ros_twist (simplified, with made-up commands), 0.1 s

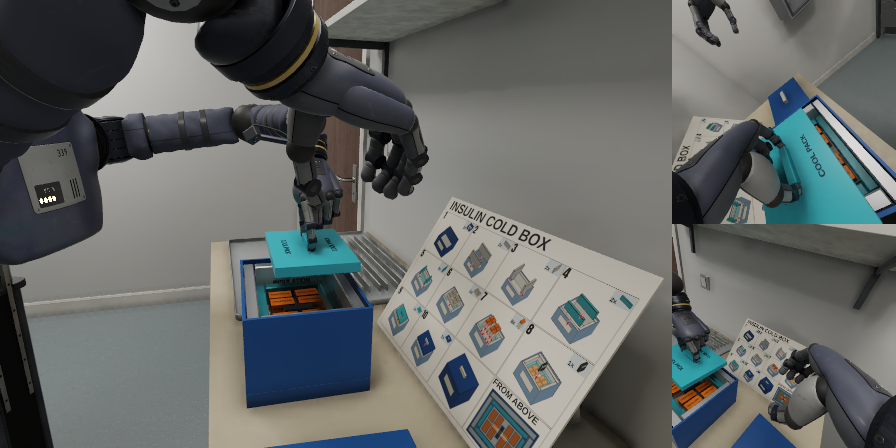R 685 -309 369, -5 47 -88, 78 57 26, 44, tips 15 17 124, 21 76 125, 4 76 125, -13 76 121, -27 79 109. L 588 6 215, 0 0 -100, -36 93 0, 36, tips 15 -11 124, 15 -81 125, 6 -45 63, -11 -42 56, -22 -42 51. Base. Camera 723 -671 435, -12 95 -27, 99 13 2

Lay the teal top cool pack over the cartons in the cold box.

right_twist: {linear: {x: 0.000, y: 0.000, z: 0.000}, angular: {x: 0.00, y: 0.00, z: 0.00}}
right_gripper: {position: 0.043}
right_thumb: {thumb_x: 0.000, thumb_y: 0.000, thumb_z: 0.000}
right_index: {index_x: 0.000, index_y: 0.000, index_z: 0.000}
right_middle: {middle_x: 0.000, middle_y: 0.000, middle_z: 0.000}
right_ring: {ring_x: 0.000, ring_y: 0.000, ring_z: 0.000}
right_little: {little_x: 0.000, little_y: 0.000, little_z: 0.000}
left_twist: {linear: {x: -0.030, y: -0.089, z: -0.065}, angular: {x: 0.00, y: 0.00, z: 0.00}}
left_gripper: {position: 0.021}
left_thumb: {thumb_x: 0.000, thumb_y: 0.000, thumb_z: 0.000}
left_index: {index_x: 0.000, index_y: 0.000, index_z: 0.000}
left_middle: {middle_x: 0.000, middle_y: 0.000, middle_z: 0.000}
left_ring: {ring_x: 0.000, ring_y: 0.000, ring_z: 0.000}
left_little: {little_x: 0.000, little_y: 0.000, little_z: 0.000}
cmd_vel: {linear: {x: 0.000, y: 0.000}, angular: {z: 0.00}}
